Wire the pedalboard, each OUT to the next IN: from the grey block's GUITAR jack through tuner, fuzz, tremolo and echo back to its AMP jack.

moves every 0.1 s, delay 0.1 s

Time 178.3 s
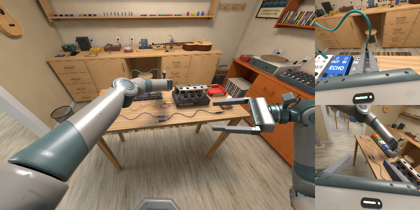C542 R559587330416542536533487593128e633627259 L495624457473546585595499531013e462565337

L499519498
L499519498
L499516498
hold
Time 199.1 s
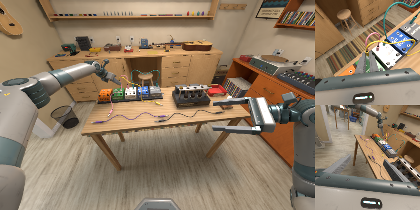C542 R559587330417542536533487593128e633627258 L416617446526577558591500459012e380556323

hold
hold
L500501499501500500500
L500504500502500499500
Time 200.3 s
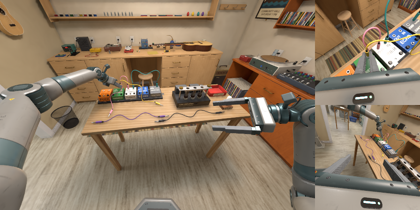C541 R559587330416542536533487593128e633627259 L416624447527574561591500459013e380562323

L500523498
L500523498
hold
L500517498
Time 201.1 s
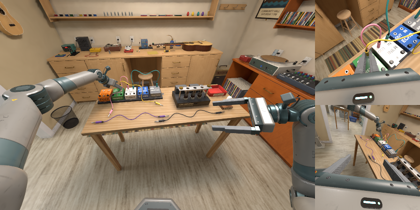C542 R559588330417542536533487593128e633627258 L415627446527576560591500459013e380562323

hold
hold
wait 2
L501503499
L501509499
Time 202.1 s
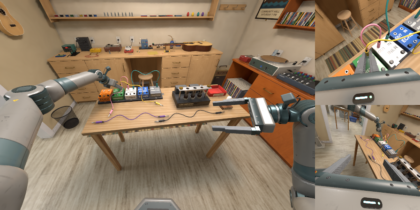C541 R559588330416542536533487593128e633627259 L416628447527574561591500459013e380564324

hold
L500515498
L500506498
L500496498
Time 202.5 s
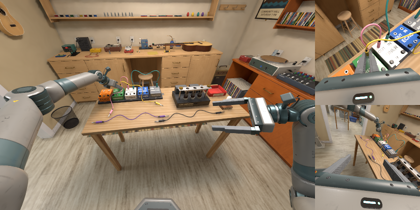C542 R559588331416542536533487593128e633627259 L415628447527574561591500459013e380564323

L501494498
hold
hold
hold
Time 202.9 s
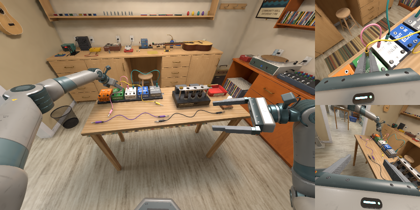C542 R559588330417542536533487593128e634627258 L416628445527576559591500459013e381563323

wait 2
L501504499
L501513499
L501517499e507511504
L501519499
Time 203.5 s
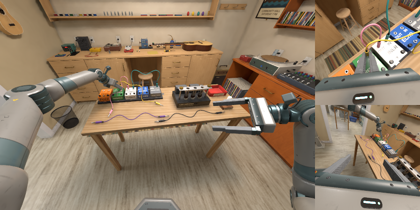C542 R559587330417542536533487593128e633627259 L416628447527575560591500459013e381564324

L500521498
L500522498
hold
L500517498
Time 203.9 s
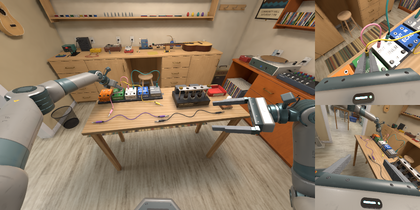C541 R559587331416542536533487593128e633627260 L415628447528574562591500459013e380564324

L501506498
L501494498
L501491498
hold
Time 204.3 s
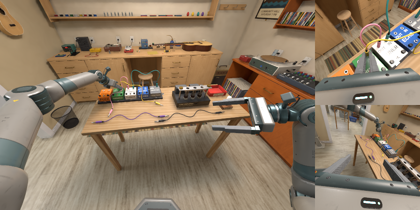C542 R559587330417542536533487593128e634627259 L416628446527576559591500459013e381562323

hold
hold
hold
hold
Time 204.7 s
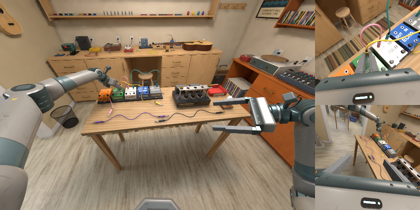C542 R559587329417542536533487593128e634627258 L416628445526577558591500459013e381562323

L501495499501500500511
L500496498
L496493491500500500500
L492487484
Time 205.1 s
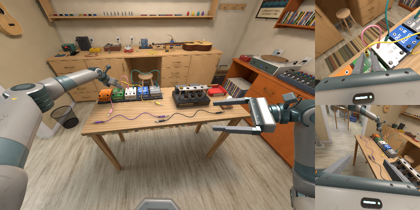C542 R559587330416542536533487593128e633627258 L415626445526577559591500459024e380562323

L488471475498499500500e475477484
L485458467495499501500e474467481
L483450459488496503500
L483449454479493506500
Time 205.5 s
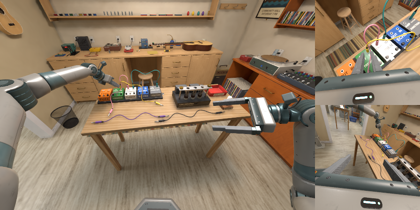C542 R559587330417542536533487593128e634627259 L410612434523581553592498462024e371551317

L486454447471491508500
L489464440467490509500
L495489435465489509500e523471512
L499513434465489509500
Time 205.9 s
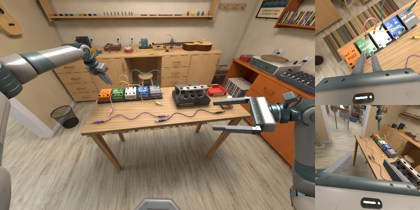C542 R559587330416542536533487593128e633627259 L407602414510597522597496475024e374538317

L502535439465489509500
L503548447466489509500
L504552457470491508500
L503551466476493507500e535528524
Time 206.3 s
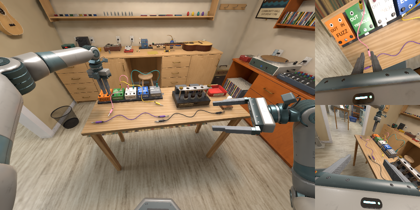C542 R559588330417542536533487593128e633627258 L408616399501599489599498487024e384541324

L502542476485495505500
L501533483492497503500
L500522489
L500514493
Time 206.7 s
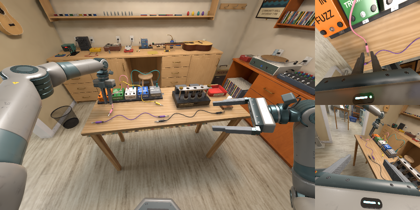C542 R559588330417542536533487593128e633627258 L409629392498597475600500491024e388548327

L499507497
hold
L500500499
hold
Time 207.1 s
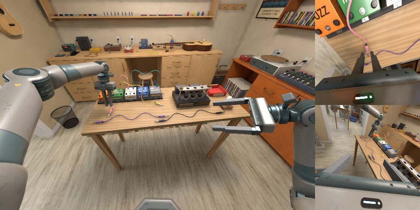C542 R559588330417542536533487593128e633627258 L409631391498597475600500491024e388549327

hold
L499510498494500500500
L499522497489500501500
L499530495487501501500
L500529494488501501500
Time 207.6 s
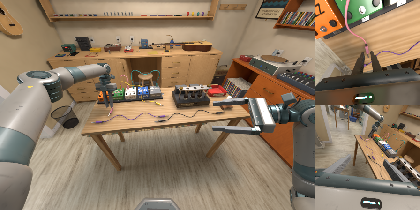C542 R559588330417542536533487593128e633627258 L408637391497594465600500491024e397556332

L499523493
L499516493
L499509495
hold
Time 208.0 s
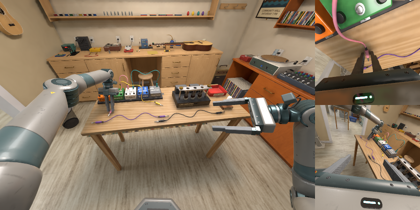C542 R559588330417542536533487593128e633627258 L408644389497591459600499491024e402562334

L500501498
hold
L499499498500500500476
L499499498
